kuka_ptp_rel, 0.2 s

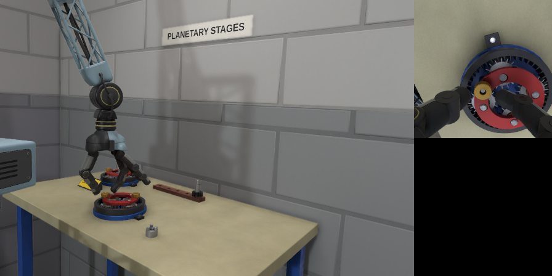R joints -27 35 -29 131 42 24 0, 541 8 78, 0 -1 -100, 79 -62 0, 30, tips 0 -28 176, 30 123 159, 0 26 178, -30 123 159. Torso joints 583. Base. Camera -239 -569 348, 94 31 -11, 32 -95 5

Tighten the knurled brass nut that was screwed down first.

PTP_REL {A1 4.08, A2 -1.08, A3 4.89, A4 0.09, A5 -5.94, A6 -1.98, A7 -16.63}
GRIP(31.2)
SET_ring({ring_x 0.0, ring_y 1.3, ring_z -0.2})
